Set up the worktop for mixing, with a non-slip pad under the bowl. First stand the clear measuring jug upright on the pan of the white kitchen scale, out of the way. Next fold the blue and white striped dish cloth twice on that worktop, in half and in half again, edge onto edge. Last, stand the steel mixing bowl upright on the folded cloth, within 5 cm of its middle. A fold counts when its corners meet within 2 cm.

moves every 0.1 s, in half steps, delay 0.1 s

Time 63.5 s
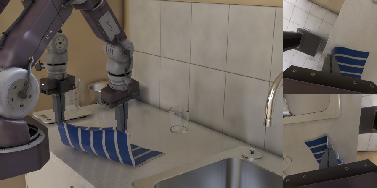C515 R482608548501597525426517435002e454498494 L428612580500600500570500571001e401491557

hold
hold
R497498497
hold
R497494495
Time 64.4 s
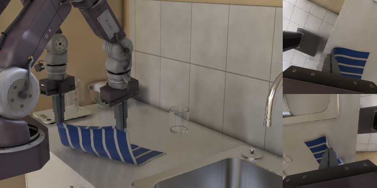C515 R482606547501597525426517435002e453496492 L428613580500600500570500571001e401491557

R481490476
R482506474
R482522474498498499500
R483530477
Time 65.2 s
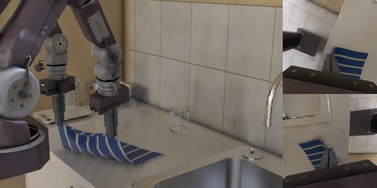C515 R475610538501597524427517434002e450494490 L428613580500600500570500571001e401491557

hold
hold
R498498499
hold
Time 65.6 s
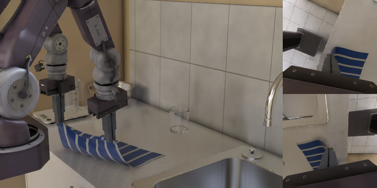C515 R474612537501597524427517434002e451494490 L428613580500600500570500571001e401491557

hold
hold
R498498499
hold
R497498500
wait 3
R509494505 L506494502
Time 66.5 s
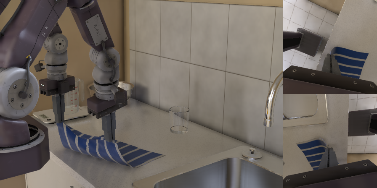C515 R473612537501597524427517434002e450494490 L428613580500600500570500571001e401491557

R519486514 L515490510500498500500
R533478526 L526488519
R541474535 L533488526500498500500
R546476542 L538490533500498500500
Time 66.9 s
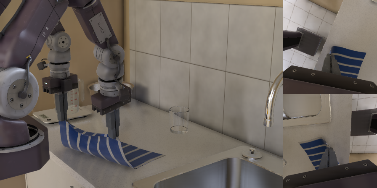C515 R477609540501597524427517434002e452495491 L431611583500600500570500572001e402492558

R544480543503498500500 L540494537
R543488545 L539500541
R540498545 L539508541
R539516541 L537518540
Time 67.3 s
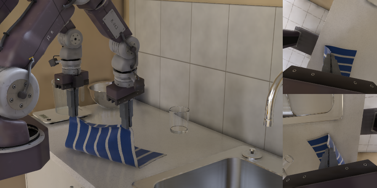C515 R487605550501597524428517433002e456499494 L439610591500600500569500572001e406496562

R537532537 L536528538
R534542534 L536534538501498498500
R531542532 L534534537
R525534527 L528526529
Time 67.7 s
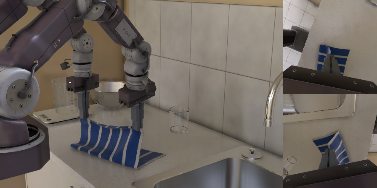C515 R495611558500597524428517433002e462509501 L447616600499600500569501573001e412505568

R517524517 L518518518
R508510507 L506508508
R500502500 L500500500
hold
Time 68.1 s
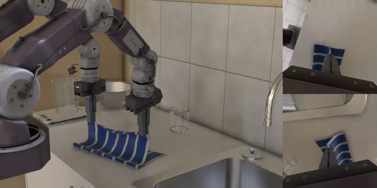C515 R499617563501597524428517433002e465516504 L452621605500600500569500573001e416511572

hold
hold
hold
hold
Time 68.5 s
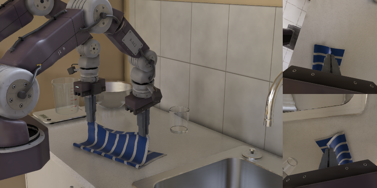C515 R499617563501597525428518433002e465516504 L452620604500600500569500573001e416511572

R505506504 L503506503
R511514509501498498500 L511514509500498500500
R518528516504498495500 L518524518500496500500
R526538522505496494500 L526532525500496500500
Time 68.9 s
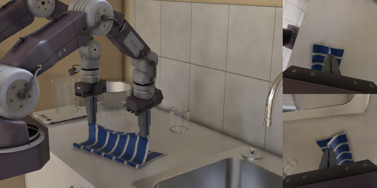C515 R500619564501597525428518433002e466519505 L453622606500600500568500573001e417513573

R529542525505496494500 L526536528500496500500
R527542523505496494500 L525536527501496498500
R521538518505496494500 L521532521501496498500
R515534513505498497500 L517530517
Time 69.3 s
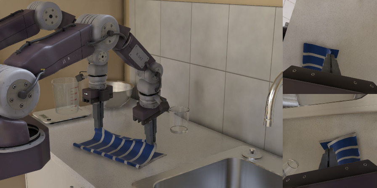C515 R506628569504596528431522432002e469529508 L458630612499600499566501575001e420523577

R512532510505500497500 L512528513
R509530508504500495500 L509528511
R506526505 L508524509
R503520503503500497500 L505520507501500498510
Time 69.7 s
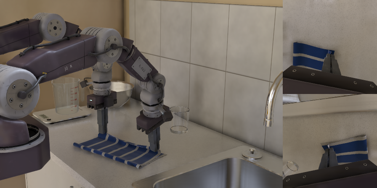C515 R509635572506595530432526432002e470536510 L461636615500600500565501576001e423532579

R502512501 L503510503
hold
hold
L500498497
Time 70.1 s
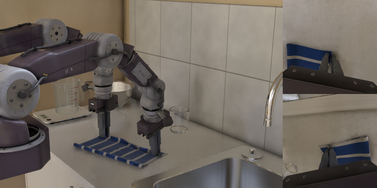C515 R510639573507595531432527432002e471539510 L462639616500600500565500576011e423536580

L502498501
L505498507500500500507
L508496512
L511492515
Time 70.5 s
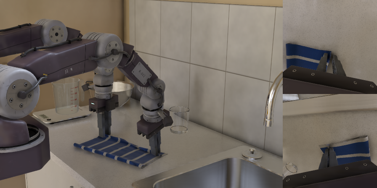C515 R510638573507595531432528432002e471539510 L463639617500600500565500576018e423537580

L509476511
L507462501
L512454484498500496500
L517458465495500493500
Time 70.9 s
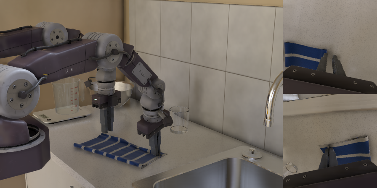C515 R510639573507595531432527432002e471539510 L465635620500600500565500576018e423538580

L525472440491500489500
L534486421486500485500
L537494411485500484500
L540496408483500483500
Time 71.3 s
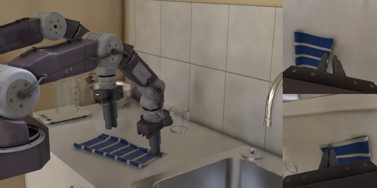C515 R510638573507595531432527432002e471539510 L471629609508600494565500576018e423529577

L541496406484500481500
L541496406484500481500
L538494406484500481500
L537496411483500483500
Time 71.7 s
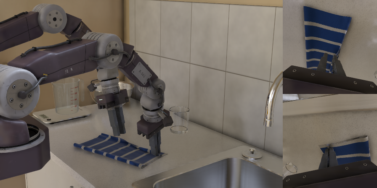C515 R510638573507595531432527432002e471539510 L480629590520597483565499576018e425523571

L531496427486500485500
L522496447489500488500
L511498472
hold
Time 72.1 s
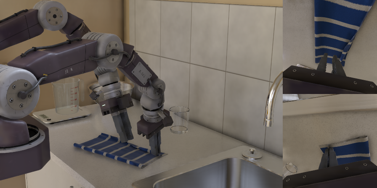C515 R510638573507595531432527432002e471539510 L486628575530592475565500576018e427521567

hold
hold
hold
L490500512503500497497
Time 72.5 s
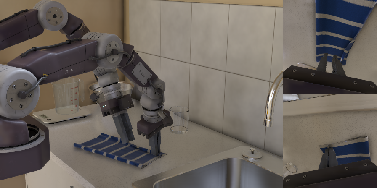C515 R510638573507595531432527432002e471539510 L487628574531592474565500576018e427521567

L480504530507500492481
L468508552512500489500
L460512565516500487500
L460518568516500487500
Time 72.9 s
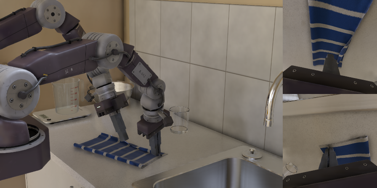C515 R510638573507595531432527432002e471539510 L482630582536591479565491576000e424520570

L466522561515500489500
L478526544509500492500
L491528529507500495500
L508520515
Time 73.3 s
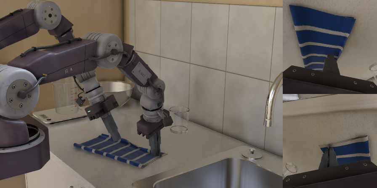C515 R510638573507595531432528432002e471539510 L476635594543589487564481575000e420522576

L519510506
L526502501
L530498499
L530498496
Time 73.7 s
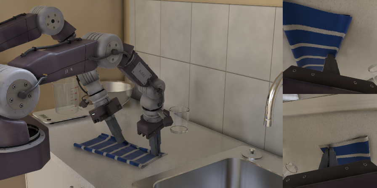C515 R510638573507595531432527432002e471539510 L481637595543589488564480574000e421526577

L528498495
L529498491
L527498487
L527498484501500498500
